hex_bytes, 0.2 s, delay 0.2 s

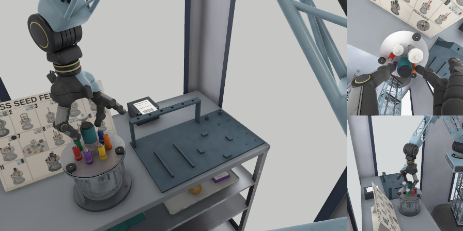R -256 422 540, 2 100 1, 58 -2 81, 53, tips 0 -39 176, 30 112 167, 0 37 178, -30 112 167. Camera 690, -1 58 82, 100 1 0

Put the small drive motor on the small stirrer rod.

8058036E0800800800A838008008008008077F480080080080080D7FA
